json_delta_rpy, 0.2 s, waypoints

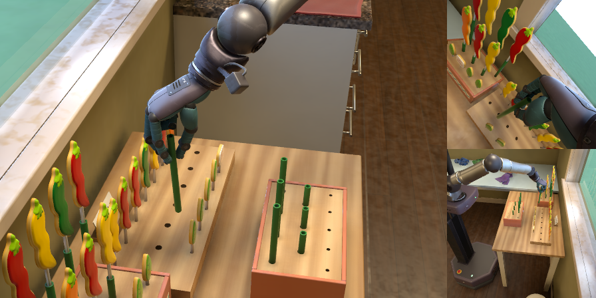R 618 393 273, 1 1 -100, 86 51 1, 4, tips 14 35 124, 25 55 126, 7 53 125, -9 40 62, -21 39 56. Base. Camera 250 1181 863, 28 -78 -56, -94 -34 2

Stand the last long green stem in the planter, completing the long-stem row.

{"arm": {"position": {"x": -38.2, "y": -59.9, "z": 0.0}, "rotation": {"roll": -0.2, "pitch": 0.5, "yaw": -5.7}, "grip": 0.00, "thumb": {"thumb_x": 1.3, "thumb_y": 4.6, "thumb_z": -1.4}, "index": {"index_x": -1.2, "index_y": -4.8, "index_z": -1.7}, "middle": {"middle_x": 0.0, "middle_y": -0.1, "middle_z": -0.1}, "ring": {"ring_x": -0.1, "ring_y": 0.1, "ring_z": -0.1}, "little": {"little_x": 0.0, "little_y": 0.0, "little_z": 0.4}}, "base": {"forward": 0.1, "left": 0.2, "turn_left": 0.0}}
